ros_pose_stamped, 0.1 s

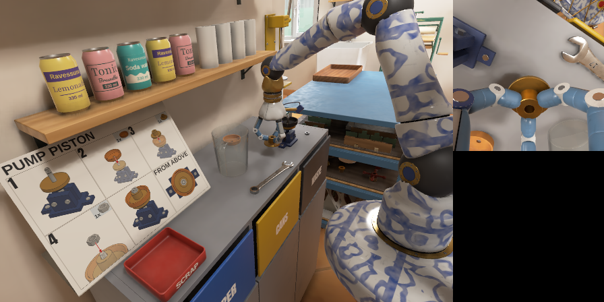R 513 -124 64, 1 -1 -100, -7 100 -1, 22, tips 0 -18 131, 17 10 131, -17 10 131. Base. Camera 62 588 485, 61 -64 -48, -75 -66 -8
pose: {position: {x: 0.5130, y: -0.1241, z: 0.0637}, orientation: {x: -0.036, y: 0.999, z: -0.005, w: 0.006}}
gripper: {position: 0.0216}
thumb: {thumb_x: 0.0000, thumb_y: -0.0176, thumb_z: 0.1310}
index: {index_x: 0.0169, index_y: 0.0099, index_z: 0.1309}
middle: {middle_x: -0.0167, middle_y: 0.0095, middle_z: 0.1309}
base: {forward: 0.0000, left: 0.0000, turn_left: 0.000}

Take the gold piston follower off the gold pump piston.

pose: {position: {x: 0.5129, y: -0.1191, z: 0.0265}, orientation: {x: -0.040, y: 0.999, z: -0.005, w: 0.006}}
gripper: {position: 0.0068}
thumb: {thumb_x: 0.0000, thumb_y: -0.0010, thumb_z: 0.1178}
index: {index_x: -0.0055, index_y: -0.0033, index_z: 0.1103}
middle: {middle_x: 0.0060, middle_y: -0.0035, middle_z: 0.1105}
base: {forward: 0.0001, left: 0.0002, turn_left: 0.000}
